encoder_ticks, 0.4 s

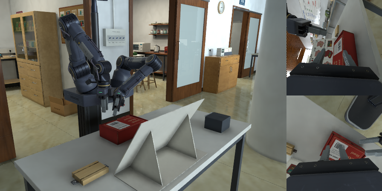R joints 12 28 3 106 -30 46 -24, 439 -290 160, 1 0 -100, -58 82 0, 29. L joints -9 87 25 120 -16 -80 52, 386 -174 118, 67 -72 -18, -26 0 -97, 59. Torso joints 580. Base. Camera 1352 -969 538, -66 71 -26, 73 68 1
2186,2366,2083,3259,1707,2570,1778,29,1945,3035,2327,3415,1867,1138,2642,59,580,0,0,2048

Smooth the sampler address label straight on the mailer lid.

2277,2242,2089,3241,1765,2669,1613,98,1945,3035,2327,3414,1868,1139,2642,109,580,0,0,2048
